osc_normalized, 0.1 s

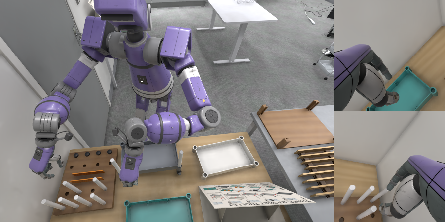R 592 -167 323, 0 0 -100, 99 -14 0, 17, tips 15 24 124, 16 69 126, 7 43 74, -10 40 66. L 532 140 324, 0 0 -100, -99 -10 0, 17, tips 15 -25 124, 15 -69 126, 6 -43 74, -10 -41 65. Base. Camera 686 334 989, -61 -18 -77, -28 96 0

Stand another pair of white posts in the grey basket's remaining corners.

[0.000, 0.000, 0.000, 0.000, 0.000, 0.000, 0.64, 0.000, 0.000, 0.000, 0.000, 0.000, 0.000, 0.000, 0.000, 0.000, 0.000, 0.000, 0.000, 0.000, 0.000, 0.000, 0.000, 0.000, 0.000, 0.65, 0.000, 0.000, 0.000, 0.000, 0.000, 0.000, 0.000, 0.000, 0.000, 0.000, 0.000, 0.000, 0.114, -0.040, -0.053]
